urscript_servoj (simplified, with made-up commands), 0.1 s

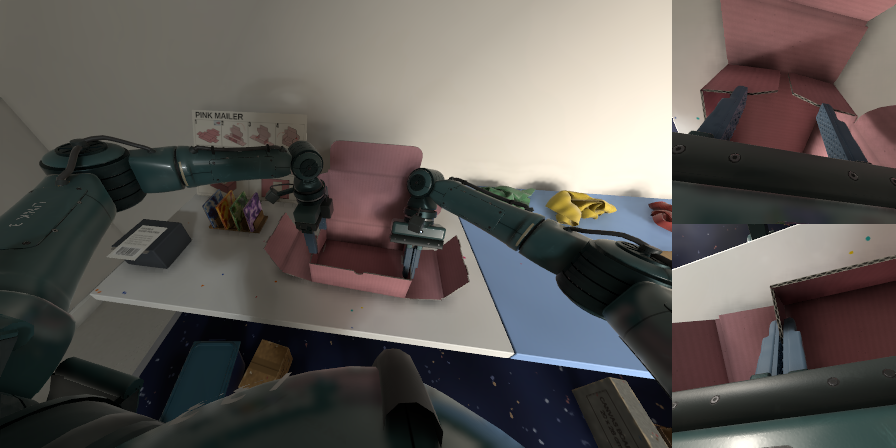R joints 74 14 -81 62 96 -107 49, 458 -77 56, -49 -1 -87, -2 100 0, 2. L joints 90 38 -97 94 91 -79 -35, 494 155 89, 2 -7 -100, 100 0 2, 75. Torso joints 361. Base. Head 13 42. Camera 110 18 496, 72 17 -67, 23 -97 0
right: servoj([1.2963, 0.2393, -1.4135, 1.0862, 1.6780, -1.8722, 0.8597])
right: rq_move(250)
left: servoj([1.5664, 0.6649, -1.6900, 1.6360, 1.5837, -1.3802, -0.6059])
left: rq_move(81)
set_torso([0.361])
set_base([0.000, 0.000, 0.0000])
set_head([0.2281, 0.7336])

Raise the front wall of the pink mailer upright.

right: servoj([1.2953, 0.2404, -1.4151, 1.0881, 1.6716, -1.8627, 0.8602])
right: rq_move(255)
left: servoj([1.5512, 0.6617, -1.7010, 1.6348, 1.5794, -1.3747, -0.6061])
left: rq_move(79)
set_torso([0.360])
set_base([0.000, 0.000, 0.0003])
